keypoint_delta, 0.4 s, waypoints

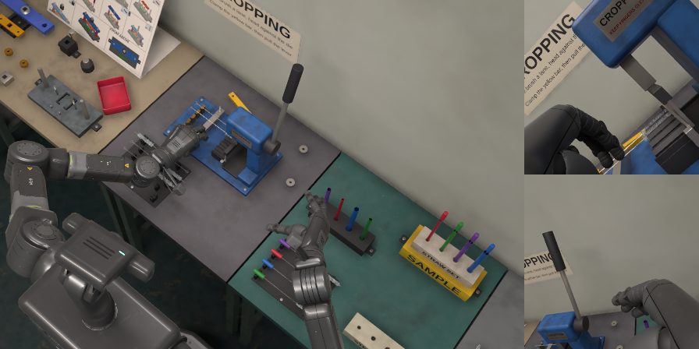R 130 1411 636, -53 55 65, 75 -5 66, 96, tips 15 -12 123, 21 106 124, 4 106 125, -13 107 122, -28 104 102. L -102 1733 1000, 35 78 53, -56 62 -54, 16, tips 15 -31 124, 23 -62 126, 6 -62 125, -10 -41 66, -21 -39 59. Base. Camera 1799, 4 89 46, 100 -5 0

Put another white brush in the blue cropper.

R499500500501500499501500499 L375509428503510477504508489t500500501i500500500m500500500r500500500l500500500 B500500500
